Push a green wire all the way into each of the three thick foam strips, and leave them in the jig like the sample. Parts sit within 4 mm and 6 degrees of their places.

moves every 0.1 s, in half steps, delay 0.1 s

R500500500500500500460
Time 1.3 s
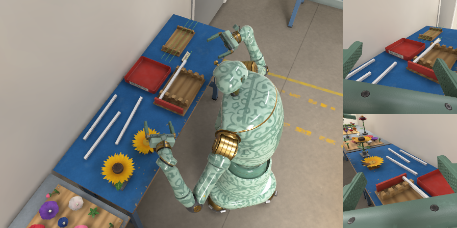C556 R541825574412507454453477585110e620886583 L467826456479507598593532518110e509883376

R484514518504500487460
R457538547509498467468
R438558568513498454500
R434570573514500450500
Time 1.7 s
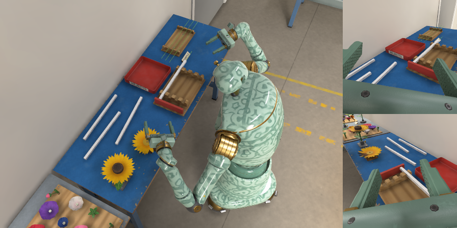C556 R533832582416526453448482584060e622875592 L467826457479507598593532518110e509883376

R436580572516500451500
R437588570516502451500 L503498499
R439596570517504453500
R442598569517504455500
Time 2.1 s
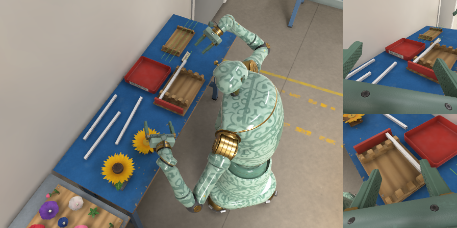C556 R520851597431559458444492582060e619855605 L467826456479507598593532518110e509883376

R445600566516504457500
R448604563518504459500
R450608562519506462500
R453608558518506464500
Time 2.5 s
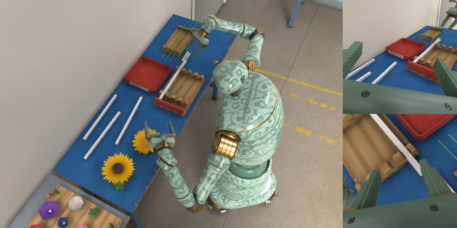C556 R509872610451581468444499583060e606837613 L467826456479507598593532518110e509883376

R465582543515504473500
R482540522
hold
hold
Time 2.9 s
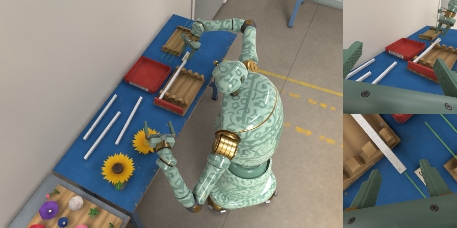C556 R504883616461588474446500584060e597827615 L467826456479507598593532518110e509883376

hold
hold
B500500501
B500499508
B501498520
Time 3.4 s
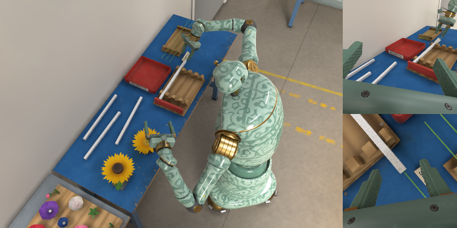C556 R504883616460588475445500584060e596827616 L467826456479507597593532518110e510883376

B502497534
B503496546
B504494557
B504493565
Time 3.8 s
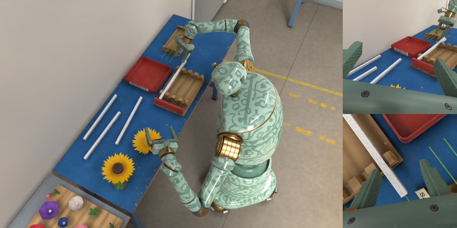C556 R488883607463588471437500577060e577827617 L469826444468507595591532528110e522883368

B505493572
B505493576
B505493579
B505493578
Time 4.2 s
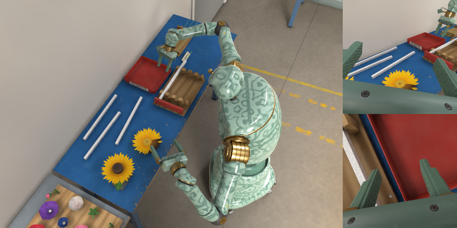C556 R461883585470588464422500562060e545827613 L476826422449507586583532546110e545883358

B505493574
B504493567
B504494559
B503495549
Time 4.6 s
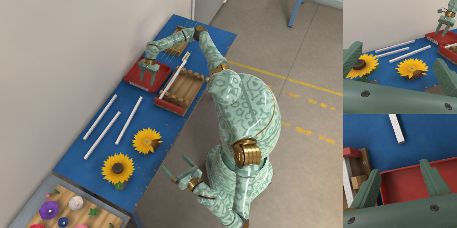C556 R439883558479588458411500545060e517827603 L488826402433507573571532562110e567883353

B502497537
B501498523
B501499509
hold
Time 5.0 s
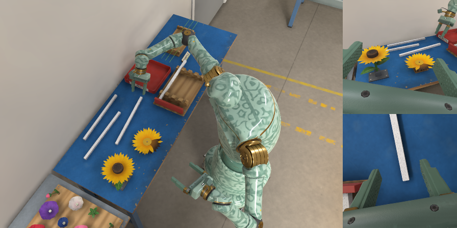C556 R431883544483588456407500536060e506827598 L495826393426507567565532569110e576883353

hold
hold
hold
R500508500490500505500
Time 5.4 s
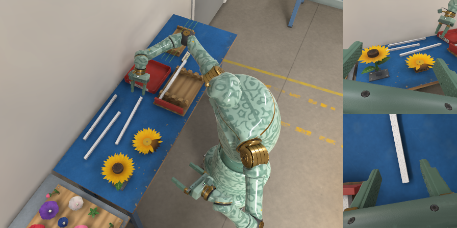C556 R431883544483588456407500536060e507827598 L495826393426507567565532569110e576883353

R501516498479500508500
R503520497472498510500
R501518496473498510500
R501510498484500505500
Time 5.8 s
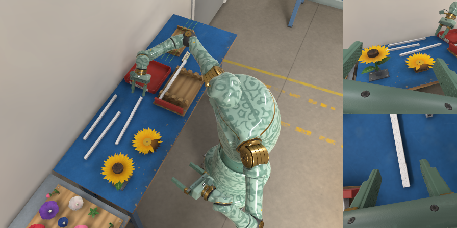C556 R431887544479580444406500535060e511833600 L495826393426507567565532569110e576883353

hold
hold
hold
R486510466500500500482
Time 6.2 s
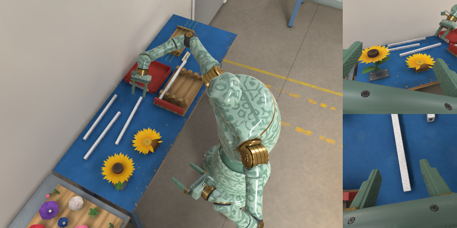C556 R431888544478577440406500535060e511833600 L495826393426507567565532569110e576883353

R472522432500502500500
R468528418500502500500
R472528424
R476528433
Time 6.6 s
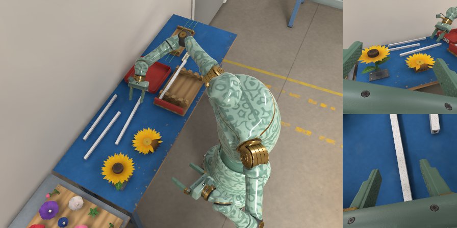C556 R426892531477577440407500536060e498824593 L495826393426507567565532569110e576883353

R479530443500502500500
R482530452
R485528461
R492518479
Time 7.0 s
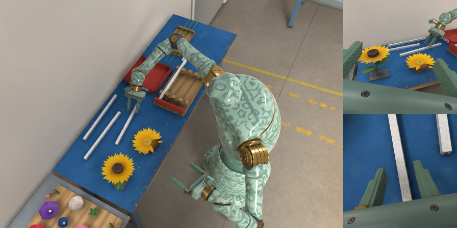C556 R421898519477577441407500537042e488823585 L495826393426507567565532569110e576883353

hold
hold
hold
hold
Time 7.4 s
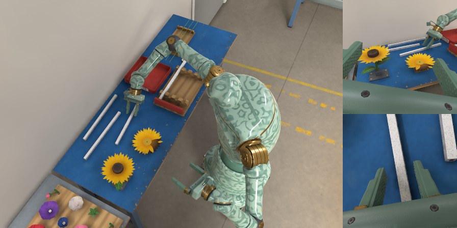C556 R421900518477577440407500537042e488823584 L495826393426507567565532569110e576883353

hold
R499510497
R497518497
R497516497
hold
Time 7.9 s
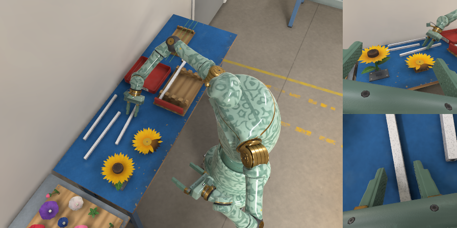C556 R420903517477577441407500537042e486825583 L495826393426507567565532569110e576883353

hold
R502500501500500500467
hold
hold
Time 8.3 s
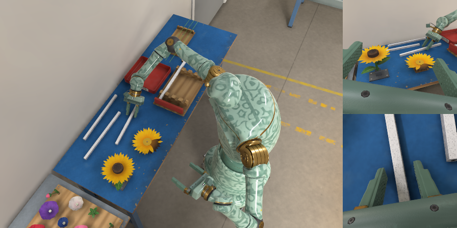C556 R420903517477577440407500536021e486825583 L495826393426507567565532569110e576883353

hold
hold
hold
R502470507
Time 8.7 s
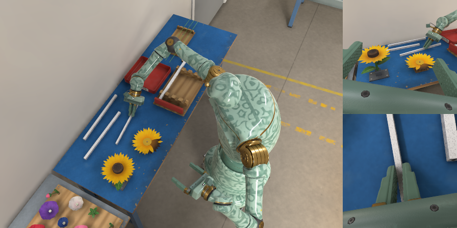C556 R420903517477577440407500536010e486825583 L495826393426507567565532569110e576883353

R505444518e528486524
R508430539499502502500
R512436561
R516438581
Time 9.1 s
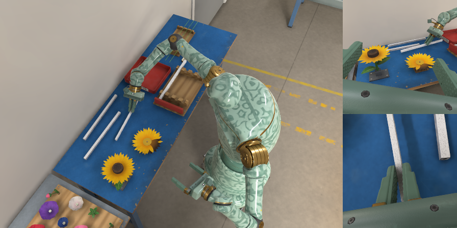C556 R421892523475577441407499538010e494822590 L495826393426507567565532569110e576883353

R521442595500502500500
R535452598
R549464596500502500500
R561478591500502500500
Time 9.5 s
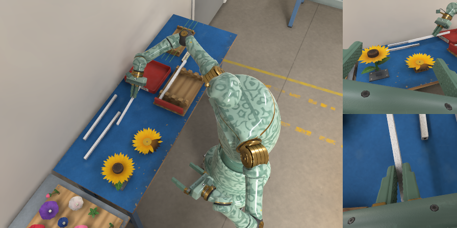C556 R427881542475576441408500539010e511832600 L495826393426507567565532569110e576883353

R572488589502502501500e590602521
R583494588503504499500e591584511
R590498586503504499500
R593498581
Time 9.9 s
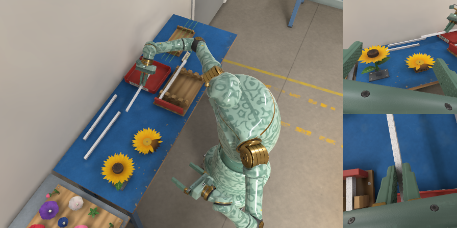C556 R442879560473576441409500542010e530851603 L495826393426507567565532569110e576883353

R597498578503502499500
R596498572
R600496567501502498500
R605494560501502498500
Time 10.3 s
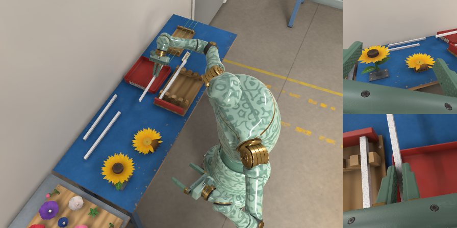C556 R462879575472576442410500543010e549858602 L495826393426507567565532569110e576883353

R607494554
R610492549503500499500
R612490545503502499500
R615488540
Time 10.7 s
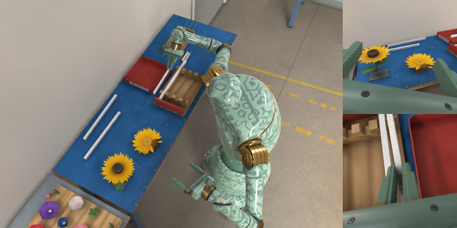C556 R484878586471577443411500545010e569856597 L495826393426507567565532569110e576883353

R607488533
R569492521
R527496509
hold
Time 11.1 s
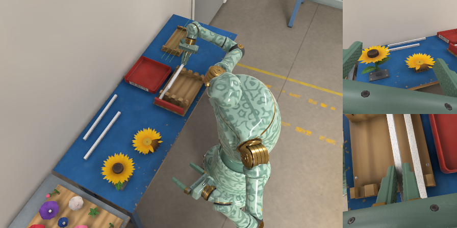C556 R501876592470577443411500546010e581852593 L495826393426507567565532569110e576883353

hold
R496518480500502500500
R488538458
R485546451500502500500e497548482
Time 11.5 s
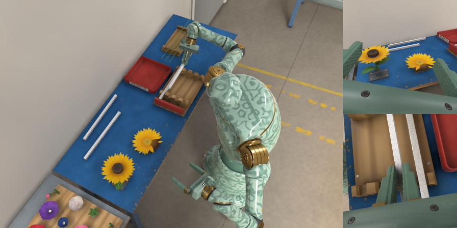C556 R501878589470577443411500546010e582856591 L495826393426507567565532569110e576883353

R485544455
R490542467500502500500
R493538477
R496532486
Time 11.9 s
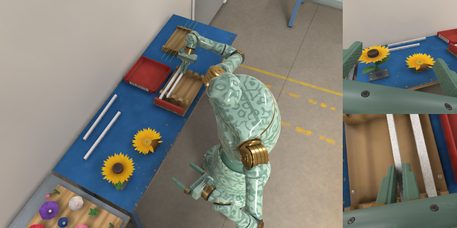C556 R498888581470577443412500547010e581863588 L495826393426507567565532569110e576883353

R498528493
R499522497
R499516497500500500520
R499508497
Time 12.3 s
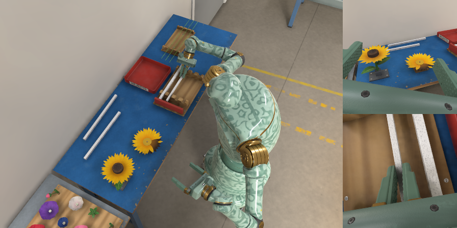C556 R497893579470577443412500547010e582865587 L495826393426507567565532569110e576883353

hold
R500500500
hold
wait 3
R497470501
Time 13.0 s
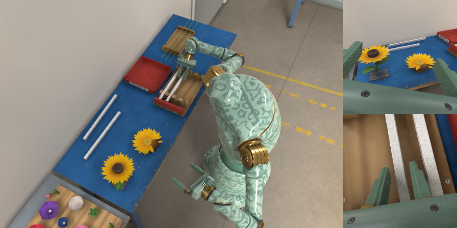C556 R497894579470577444412500547030e582865587 L495826393426507567565532569110e576883353

R489444501500500500530
R469446486e463498524
R443464469
R418484450497500501500
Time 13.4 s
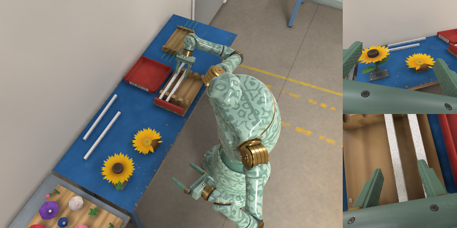C556 R492885577470577444412500547060e574864592 L495826393426507567565532569110e576883353

R403498437
R397504430
R395504430
R393504429e389506516
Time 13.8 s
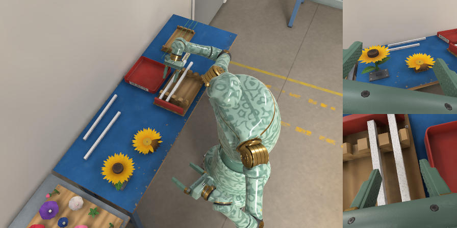C556 R472885564470577443412500547060e554867597 L495826393426507567565532569110e576883353

R393504429497500501500
R393504429
R393504429
R398504431e393462499
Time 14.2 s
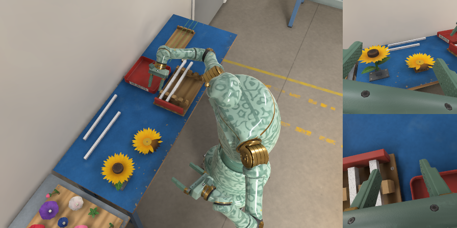C556 R450886549471577443411501546060e530863599 L495826393426507567565532569110e576883353

R405504435497500501500e403458494
R416502443e411466483
R423502452e421496470
R427502453e426524457
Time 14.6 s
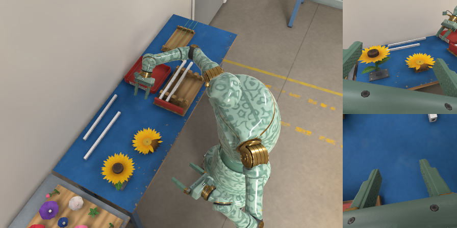C556 R431887537471577443411501546060e511857596 L495826393426507567565532569110e576883353

R419506446e417540437
R404506435e407538419
R394504425e401528404
R392504425
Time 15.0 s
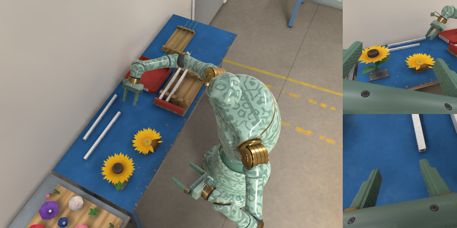C556 R413888525471577443412501547060e492863580 L495826394426507567565532569110e576883353

R420502442
R461500470
hold
hold
